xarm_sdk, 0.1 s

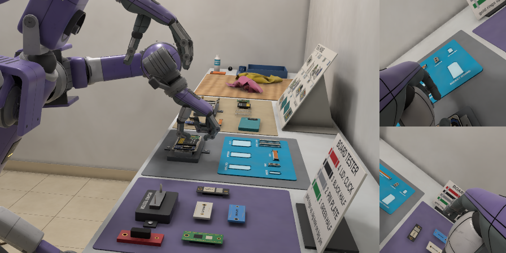R 442 -199 282, 0 0 -100, 100 0 0, 96, tips 15 -12 123, 21 106 124, 4 106 125, -13 107 122. L 524 33 49, 2 0 -100, -100 8 -2, 19, tips 17 -23 107, 17 -71 107, 6 -43 75, -10 -41 66. Base. Camera 554 -1121 396, -4 97 -26, 100 6 4
right.set_servo_cartesian([441.8, -198.9, 282.1, 180.0, -0.1, 89.9])
right.set_gripper_position(850)
right.move_thumb(14.9, -12.0, 123.1)
right.move_index(21.1, 105.6, 124.2)
right.move_middle(3.9, 106.3, 125.3)
right.move_ring(-12.6, 106.7, 121.6)
left.set_servo_cartesian([523.7, 32.9, 49.4, -179.1, -0.2, -94.5])
left.set_gripper_position(170)
left.move_thumb(16.6, -22.7, 106.9)
left.move_index(16.8, -70.7, 107.4)
left.move_middle(6.5, -43.2, 74.6)
left.move_ring(-9.8, -40.6, 65.8)
base.move(0.0, 0.0, 0.0)

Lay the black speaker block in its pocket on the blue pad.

right.set_servo_cartesian([442.0, -199.0, 281.9, 179.9, 0.0, 89.9])
left.set_servo_cartesian([501.4, 35.6, 35.4, -179.7, -0.1, -94.3])
left.set_gripper_position(174)
left.move_thumb(16.5, -22.8, 106.9)
left.move_index(17.0, -71.1, 107.6)
left.move_middle(6.5, -43.2, 73.8)
left.move_ring(-9.8, -40.6, 65.9)
